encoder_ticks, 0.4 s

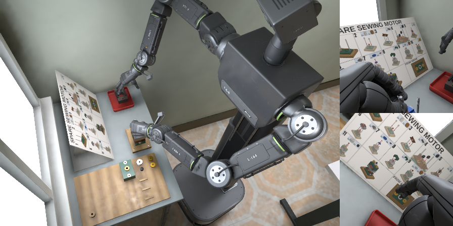R joints -12 96 -44 113 -6 -26 109, 348 -459 192, 0 0 -100, 98 -18 0, 81, tips 13 -11 103, 20 89 104, 5 89 106, -8 33 56, -18 33 50. L joints 44 -4 -90 70 22 -24 76, 395 -269 178, -25 -57 -78, -86 51 -10, 1, tips 12 -31 105, 21 -45 106, 5 -45 106, -9 -36 47, -18 -35 43. Torso joints 940. Base. Camera 661 303 1220, -34 -44 -83, -85 52 8
1908,3144,1550,3337,1981,1756,3284,81,13,-11,103,20,89,104,5,89,106,-8,33,56,-18,33,50,2550,2007,1019,2839,2304,1775,2908,1,12,-31,105,21,-45,106,5,-45,106,-9,-36,47,-18,-35,43,940,0,0,2048

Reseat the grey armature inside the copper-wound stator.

1908,3144,1550,3337,1980,1755,3285,81,13,-11,104,19,89,104,5,89,106,-9,33,55,-18,33,50,2540,1982,1019,2805,2297,1785,2905,0,16,-43,101,19,-39,104,5,-39,103,-9,-35,47,-18,-34,44,941,0,0,2048
